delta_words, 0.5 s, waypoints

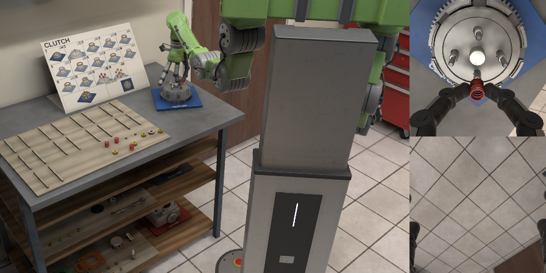R 633 890 1520, 0 100 0, -100 0 6, 126, tips 18 -74 147, 18 74 147, -18 74 147, -18 -74 147. L -87 871 1757, 1 100 1, 53 -1 85, 126, tips 18 102 129, 18 -104 128, -18 -14 147, -18 13 148. Base. Camera 976, 2 55 83, 100 -3 0

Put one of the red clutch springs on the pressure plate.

R right 0 tipaway 0 L left 1 down 23 tipaway 0t500500501i500499498m500513495r500487495 B500500500
